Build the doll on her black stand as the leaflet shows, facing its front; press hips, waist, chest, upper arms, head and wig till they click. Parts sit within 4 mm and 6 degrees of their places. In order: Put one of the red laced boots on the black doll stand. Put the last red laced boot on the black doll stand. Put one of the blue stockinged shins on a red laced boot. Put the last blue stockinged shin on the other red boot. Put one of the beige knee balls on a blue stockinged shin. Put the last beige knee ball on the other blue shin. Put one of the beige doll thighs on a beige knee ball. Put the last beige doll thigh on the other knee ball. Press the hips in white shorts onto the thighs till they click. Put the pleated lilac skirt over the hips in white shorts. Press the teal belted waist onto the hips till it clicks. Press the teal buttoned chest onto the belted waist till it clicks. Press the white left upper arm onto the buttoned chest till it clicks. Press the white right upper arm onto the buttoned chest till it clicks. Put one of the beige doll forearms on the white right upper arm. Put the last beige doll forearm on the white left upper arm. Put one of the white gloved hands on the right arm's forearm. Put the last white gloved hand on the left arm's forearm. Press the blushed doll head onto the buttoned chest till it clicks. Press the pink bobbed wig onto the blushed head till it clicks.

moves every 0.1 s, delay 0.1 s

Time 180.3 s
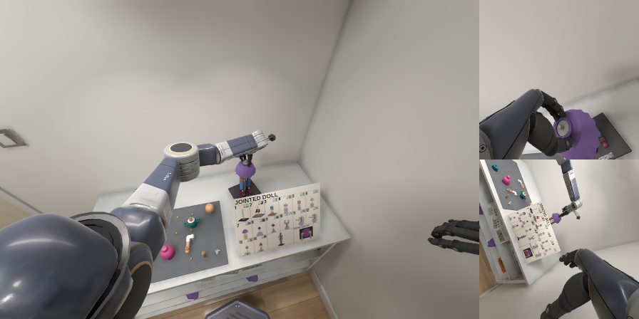C542 R614589270527594521439500579096t515488623i521606624m504606625r487607622l472604602e612596191 L509644404500600500548500412036t515491624i524440626m506439625r490457556l478458551e460578333

Lt500504500i500495500m500495500
Lt500509499i501484499m500478500r500502504l500502504
L498501499t500515499i500474499m500476500l500501503
Lt500511500i499472499m500478500r500502507l501502506
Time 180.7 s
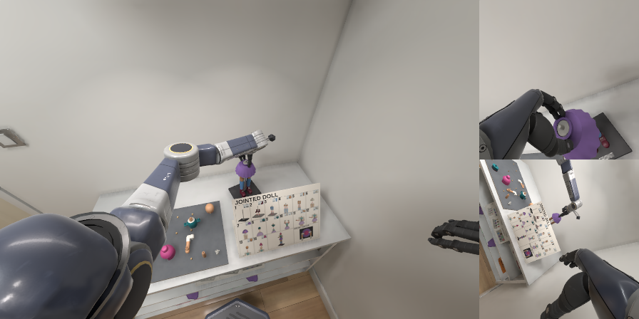C542 R614589270527594521439500579096t515488623i521606624m504606625r487607622l472604602e612596190 L509645404500600500548500412055t515497624i524429625m506425625r490458558l478460553e460578332

Lt500503500i499486500m500491500r500500504l501501504
L498498498t500494500i500498500m500498500r500500503l500500503
L491495491t500492500r500500502l500500502
L483493483500499500500t500492500m500501500r500500502
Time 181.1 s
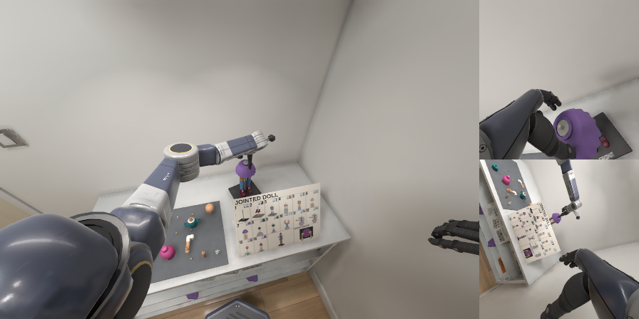C542 R614589270527594521439500579096t515488623i521606624m504606625r487607622l472604602e612596190 L508644403500600500548500412076t515501624i524411625m506411625r490459563l478460557e457578332

L474497475500495500500t500494500r500500502
L468502470500490500500t500495500i500506500m500504500r500501502l501500501e468502497
L466507468499485500500t500494500i500507500m500505500e472503495
L467508468499482500500t500494500m500505500e477507494
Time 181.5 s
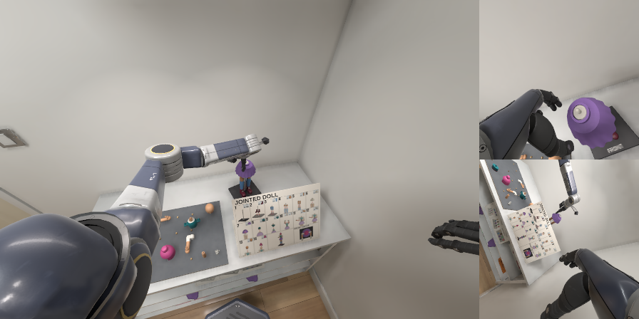C542 R614588270527594521439500579096t515488623i521606624m504606625r487607622l472604602e612596190 L497644393500600501558501418065t515494624i524415625m506413625r490460565l479461559e443578331

L467510467499481500500t500494500i500504500m500505500e479510493
L467511467500481500500t500499500i500501500m500501500e478511491
L467511468500481500500t500494500i499504500m500503500r500499499e480512490
L466512468499481500500t500498500i500500501m500501500r500499500e480515488
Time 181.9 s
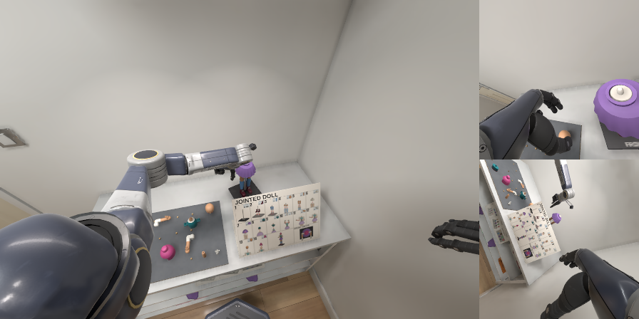C542 R614588270527594521439500579096t515488623i521606624m504606625r487607622l472604602e612596190 L482648379500600501578500438055t515489624i524419625m506418625r490460566l479461559e432583327

L467513467499481500500t500495500i500503500m500502500e480514487
L467513467499481500500t500501500i500499500r500500501e481514486
L467513468499481501500e481515484
L467514468499481501500e480515482
